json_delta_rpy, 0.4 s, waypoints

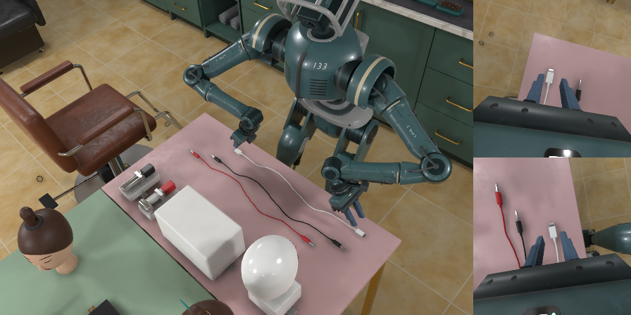R 285 -192 73, -1 -43 -90, -100 1 1, 32. L 294 362 76, 0 55 -84, 100 -1 -1, 32. Base. Camera 1087 741 1372, -42 -51 -75, -69 72 -10

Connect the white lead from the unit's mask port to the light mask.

{"right": {"position": {"x": 0.2, "y": -14.6, "z": -56.2}, "rotation": {"roll": -0.1, "pitch": 0.0, "yaw": -0.5}}, "left": {"position": {"x": -1.1, "y": 14.3, "z": -58.8}, "rotation": {"roll": 0.1, "pitch": 0.1, "yaw": 0.1}}, "base": {"forward": -0.1, "left": 0.0, "turn_left": 0.0}}
